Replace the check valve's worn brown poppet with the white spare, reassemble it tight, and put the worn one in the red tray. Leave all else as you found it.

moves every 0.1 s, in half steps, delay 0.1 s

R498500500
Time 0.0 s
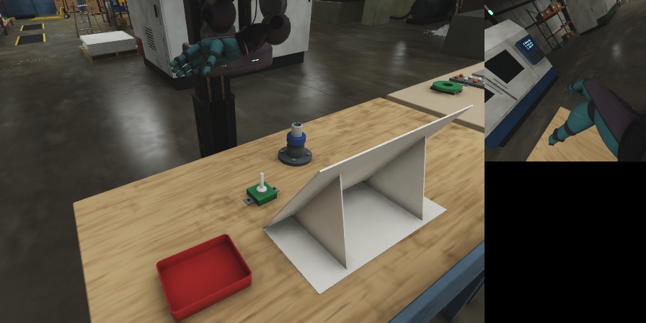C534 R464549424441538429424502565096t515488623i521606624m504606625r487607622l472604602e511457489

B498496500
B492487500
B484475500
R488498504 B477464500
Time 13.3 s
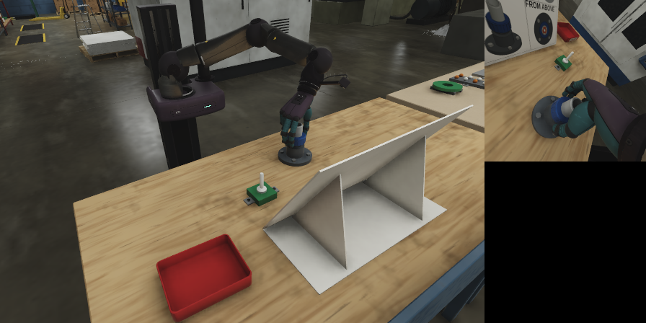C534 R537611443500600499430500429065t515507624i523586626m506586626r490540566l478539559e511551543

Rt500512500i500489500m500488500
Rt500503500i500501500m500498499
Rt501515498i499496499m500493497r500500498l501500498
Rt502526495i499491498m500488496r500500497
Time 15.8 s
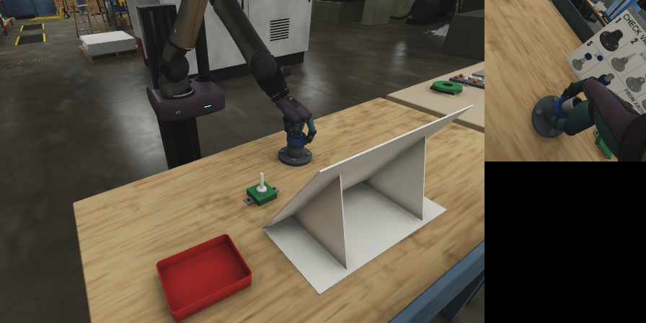C534 R537611445500600500587501450046t525517624i524577625m506579625r490543556l478542551e469500508

R493496493500376498500
R494496491500370498500
R494496491500366498500
R496496490500366498500
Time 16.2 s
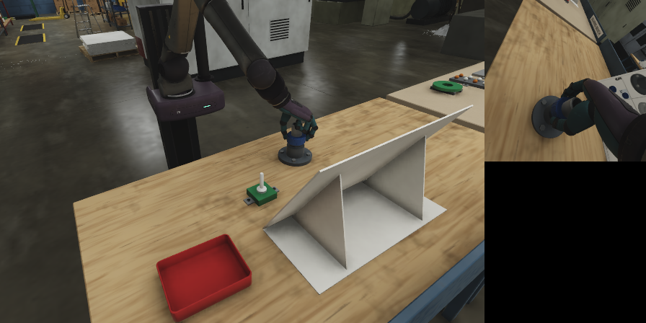C534 R536610445500600500598500519046t525517624i524576625m506579625r490543555l478542551e463504490

R496496490500366500500t490527493i498488498e540578423
R498496490500368500500e552586435
R500496490500368500500e561592448
R501496492500368500500e566594459
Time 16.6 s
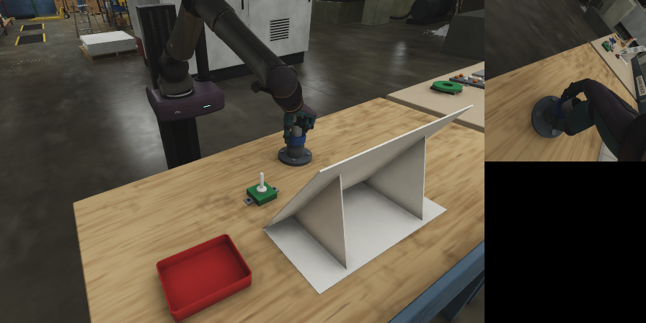C534 R535610445500600499556501583046t525517624i524576625m506579625r490543555l478542551e468515477

R503496493500394500500
R503496495500436500500
R506496497500472500500
hold
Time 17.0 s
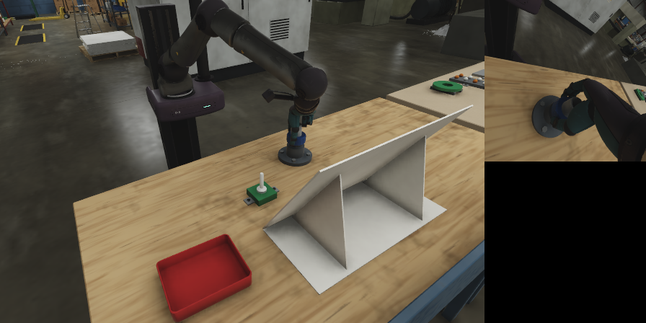C534 R535610444500600500504500600046t525517624i524577625m506580625r490543556l478542551e476527472

hold
Rt490526494
R506496499
Rt495518497i499490499m500488498
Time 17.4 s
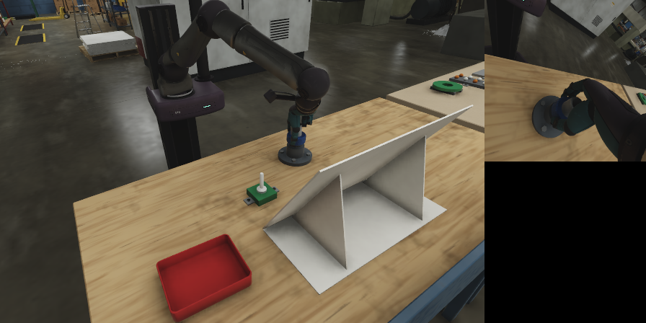C534 R535610444499600500502500600046t524517624i524577625m506580625r490543556l478542551e477529472

R506496499500502498500t498505500i500497500m500496500
Rt500499500i500501500m500501500
R506498499500504498500t500497500i499503500m500503500
R504498499500514500500t498494500i499505500m499505500
